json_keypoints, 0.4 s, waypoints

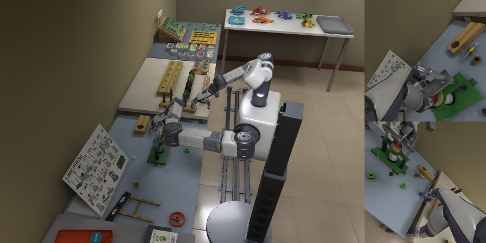R 420 -355 946, 2 -5 -100, 96 28 0, 81, tips 15 -1 124, 24 95 125, 6 95 125, -10 40 66, -21 39 59. L 600 -42 932, -2 20 -98, -98 -18 -1, 32, tips 16 -21 125, 26 -67 126, 8 -68 126, -10 -43 56, -22 -42 51. Base. Camera 26 1223 2088, 25 -75 -62, -94 -33 2
{"right": {"points": [418.2, -349.6, 1066.1, 371.8, -369.5, 946.1, 468.8, -341.1, 946.4], "thumb": [14.9, -1.3, 124.4], "index": [24.2, 94.9, 125.1], "middle": [6.4, 94.7, 125.4], "ring": [-9.8, 40.1, 65.7], "little": [-21.5, 38.7, 59.3]}, "left": {"points": [602.8, -65.9, 1050.0, 574.6, -46.7, 932.0, 625.8, -37.5, 932.8], "thumb": [16.1, -20.6, 124.8], "index": [25.6, -67.4, 125.8], "middle": [7.6, -67.7, 126.3], "ring": [-10.0, -43.3, 55.7], "little": [-21.8, -41.8, 51.2]}, "base": [0.0, 0.0, 0.000]}

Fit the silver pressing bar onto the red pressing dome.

{"right": {"points": [417.8, -349.8, 1066.2, 371.5, -369.5, 946.1, 468.4, -341.2, 946.6], "thumb": [14.9, -1.6, 124.5], "index": [24.3, 95.7, 125.1], "middle": [6.4, 95.3, 125.3], "ring": [-9.8, 40.0, 65.9], "little": [-20.9, 38.6, 59.4]}, "left": {"points": [601.8, -68.8, 1065.4, 560.9, -51.8, 947.3, 637.4, -38.0, 948.4], "thumb": [15.2, -10.6, 124.0], "index": [24.5, -81.7, 125.5], "middle": [6.9, -81.9, 124.9], "ring": [-10.0, -42.1, 61.0], "little": [-21.8, -40.6, 55.3]}, "base": [0.0, 0.1, 0.000]}
